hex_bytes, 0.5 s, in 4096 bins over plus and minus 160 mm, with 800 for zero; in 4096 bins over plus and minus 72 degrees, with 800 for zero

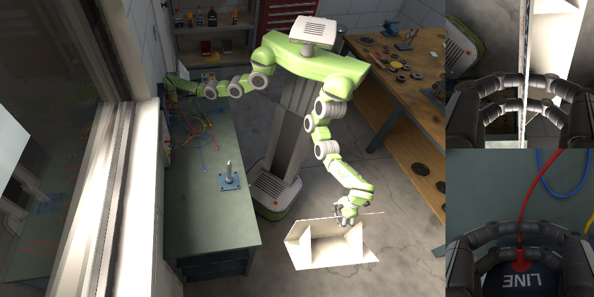R -365 1203 1341, -4 100 -1, 8 -1 -100, 0, tips 19 -7 130, 18 6 131, -18 10 128, -18 -10 128. L 545 1103 466, 0 100 -1, 10 -1 -100, 0, tips 18 13 129, 18 -2 128, -18 -2 129, -18 13 129. Base. Camera 1250, -1 78 63, 100 1 0

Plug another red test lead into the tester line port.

8727F481E800800800FEC8008008008008008008008008008008008007E77FE7FC800800800FFF8008008008008008008008008008008008008067FA803
